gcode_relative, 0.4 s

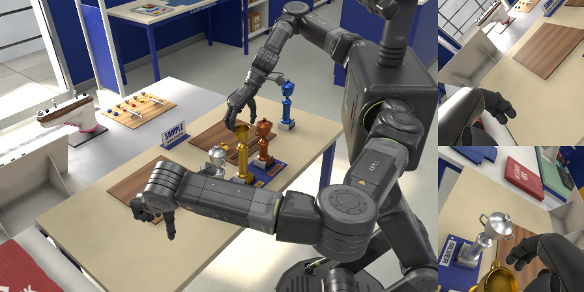R 388 -105 260, 0 -1 -100, 77 64 -1, 65, tips 15 6 125, 24 87 125, 6 86 125, -10 40 62, -21 39 56. L 518 397 297, 0 1 -100, -70 71 0, 65, tips 15 -7 124, 24 -87 126, 6 -87 125, -10 -40 66, -21 -39 59. Base. Camera 259 957 926, 16 -80 -58, -99 -16 -6

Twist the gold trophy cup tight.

T1 G91 G1 X1.5 Y0.6 Z-0.3 A0.1 B-0.3 C31.5 S64.8
T1 M100 (thumb) 0.0 0.9 0.0
T1 M100 (ring) 0.1 -0.3 3.3
T1 M100 (little) 0.3 -0.3 2.9
T2 G91 G1 X0.4 Y0.4 Z-0.3 A0.0 B0.0 C0.0 S65.0
